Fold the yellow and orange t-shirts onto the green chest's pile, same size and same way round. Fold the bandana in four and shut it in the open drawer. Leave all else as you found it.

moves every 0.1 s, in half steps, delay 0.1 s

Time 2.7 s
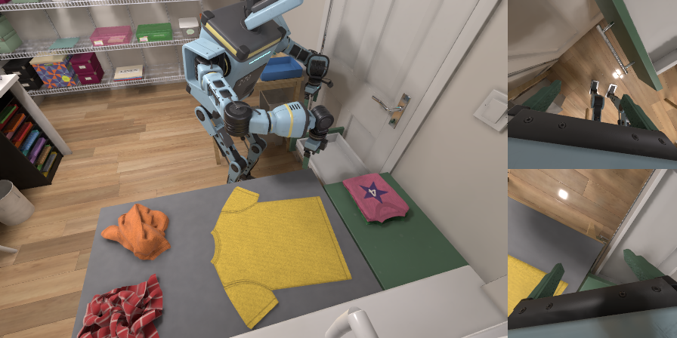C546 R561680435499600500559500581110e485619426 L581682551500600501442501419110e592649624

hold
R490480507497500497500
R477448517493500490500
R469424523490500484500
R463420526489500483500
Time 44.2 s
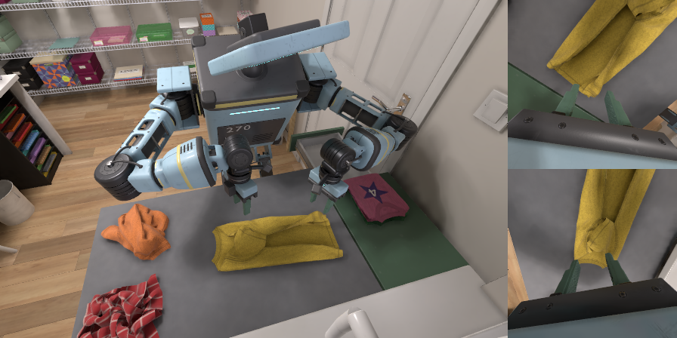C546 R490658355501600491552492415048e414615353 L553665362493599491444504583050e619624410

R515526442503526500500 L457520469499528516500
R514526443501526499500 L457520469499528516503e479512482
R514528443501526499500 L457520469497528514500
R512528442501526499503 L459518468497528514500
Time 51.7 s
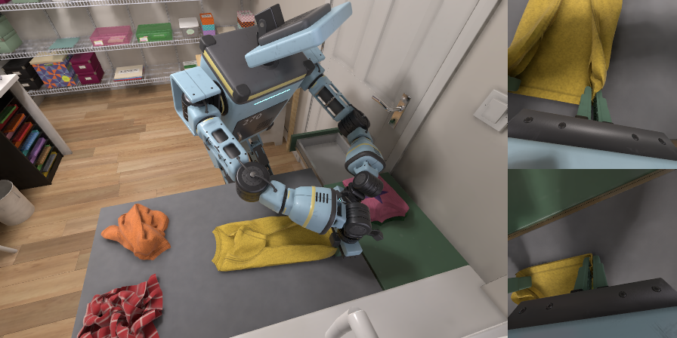C546 R570697338500600500512500401005e498630362 L564695373446584493488501599006e603644453

hold
R500500500500500500490
hold
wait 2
R492482497500500489500 L490482499501500490500
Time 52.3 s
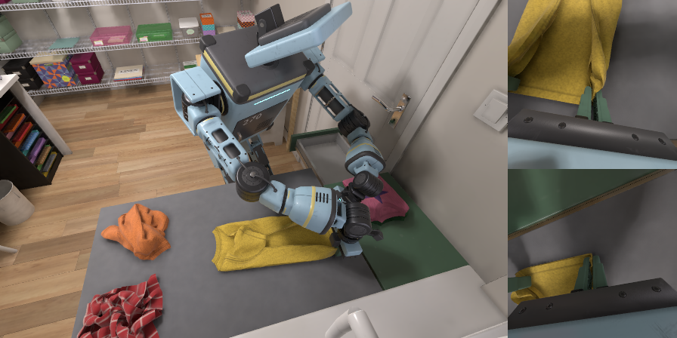C546 R570697339500600500512500401004e498630362 L564695373446584493488501599006e603644453

R482464496501500479500 L482466499503500477500
R472458494503500472500 L475460497504500470490
R472464497504500470500 L473466499506500472500
R472472497504500470500 L473472496504500470500
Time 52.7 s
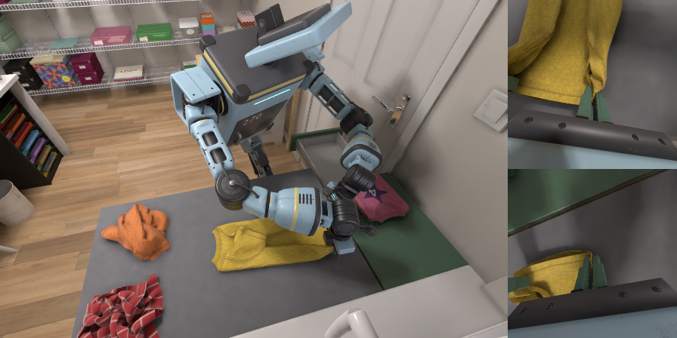C546 R565689338519598502512499401004e480630353 L560688372462592495488500599006e602638448

R473476496505500469500 L472478497504500470500
R470480496504500467500 L472482497505500469500
R470484496503500469500 L470486499504500467500
R469488497504500470500 L469490497503500469500
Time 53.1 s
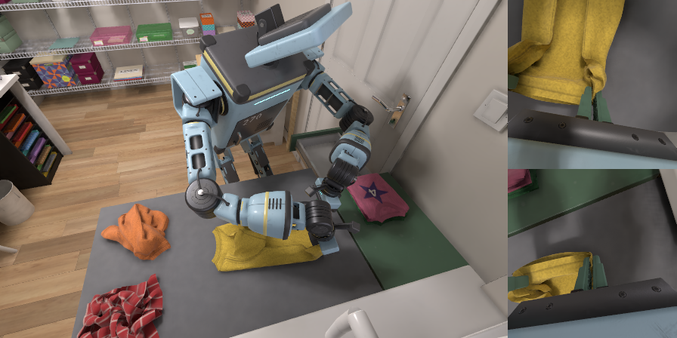C546 R559685337541591504512499401004e461634349 L554684371485599498488500599006e597631441

R470490496504500470500 L472494497503500472500
R482494496 L483496497503500483500
R493498499501500493500 L493498499501500493500
hold
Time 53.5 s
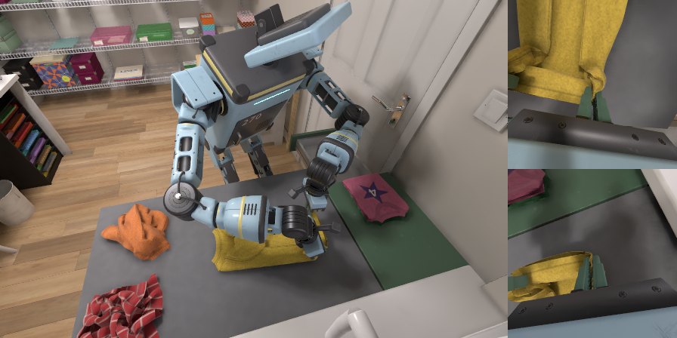C546 R555683337553585506512500401004e451636350 L549683371499600500488500599006e591628436

hold
hold
hold
B499498500
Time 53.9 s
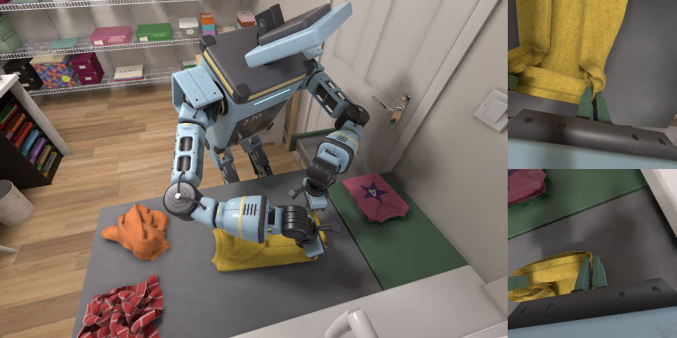C546 R555683337553584506512500401004e451636350 L549683371499600500488500599006e591628436

B496494500
B493488500
R497500500 B489482500
B486477500
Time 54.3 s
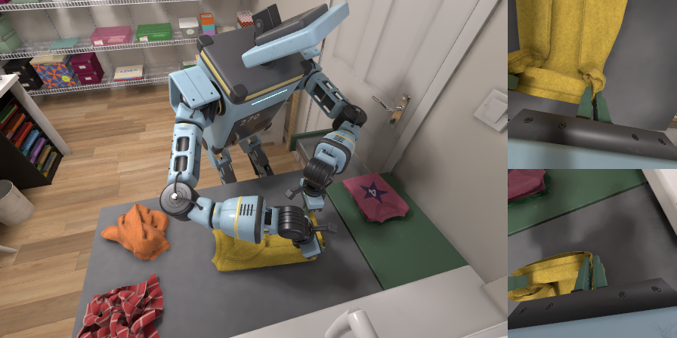C546 R552683336553585506512500401004e448636349 L546683370498600500488500599006e588628436

B484474500
B482470500
B480467500
L499500499 B479465500
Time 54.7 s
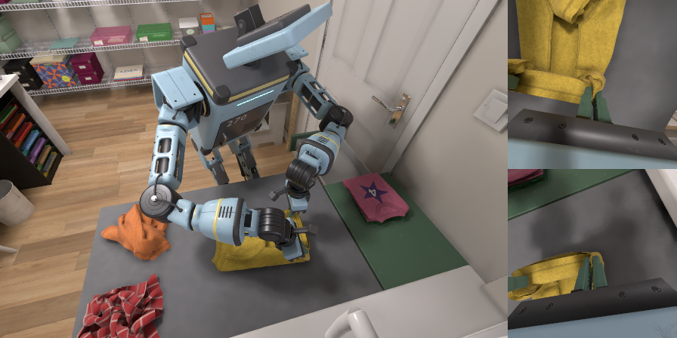C546 R536684334553585506512500401004e431636347 L530683368498600500488500599006e571628434

B478464500
B478463500
B478464500
B479465500
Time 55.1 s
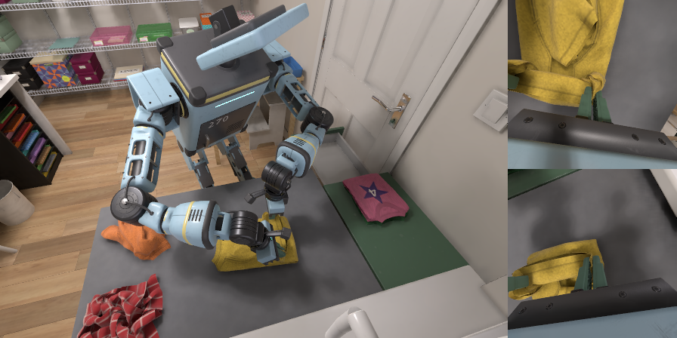C546 R519683332553584506512500401004e417636345 L514683366498600500488500599006e557628432

B480467500
B481470500
B483473500
B486477500
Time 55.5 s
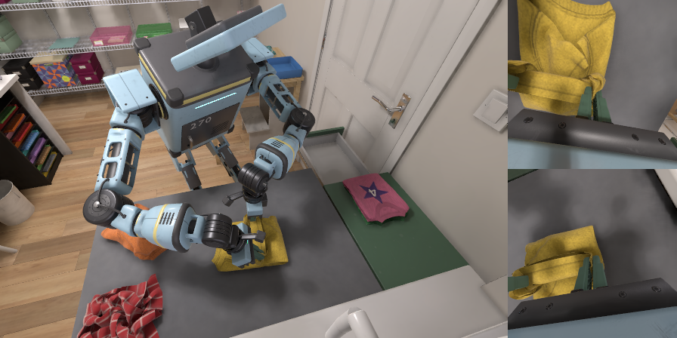C546 R502683330553584506512500401004e397636343 L496683364498600500488500599006e537628430

B489482500
B492487500
B496492500
hold
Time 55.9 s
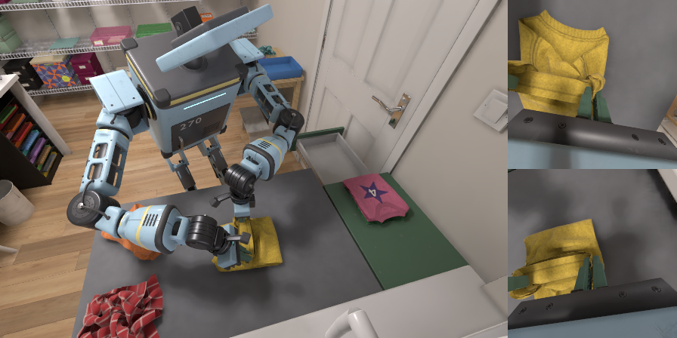C546 R495683329553584506512500401004e391636342 L489683363499600500488500599006e531628429

hold
hold
hold
hold
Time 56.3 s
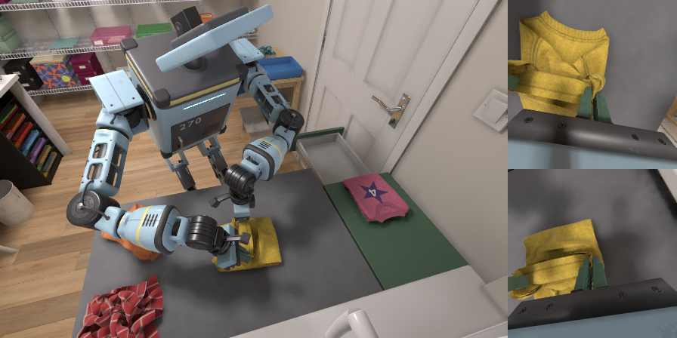C546 R495684329553585506512500401004e390636342 L489683363498600500488500599006e530628429

hold
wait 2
R504500501 L503500503 B500500499
R511500506500498500500 L509500506500498500500 B500499496
R518500510 L516500510500496500500 B500498493
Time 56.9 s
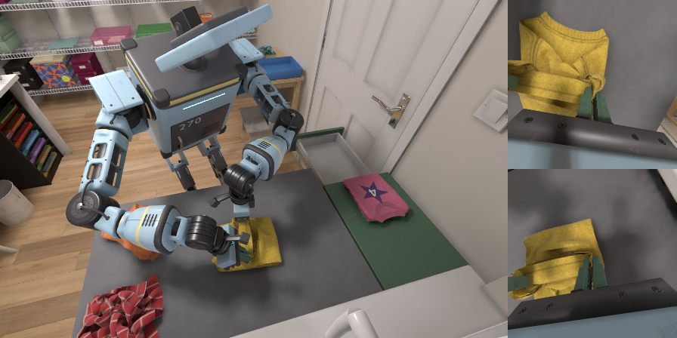C546 R495684329553584506512500401004e390636342 L489683363498600500488500599006e531628429

R526500514500496500500 L521500513500496500500 B500497490
R533500518500494500500 L526500514500494500500 B500496487
R538500521500494500500 L533500518500492500500 B500496484
R544500524500494500500 L534500522500492500500 B500495481
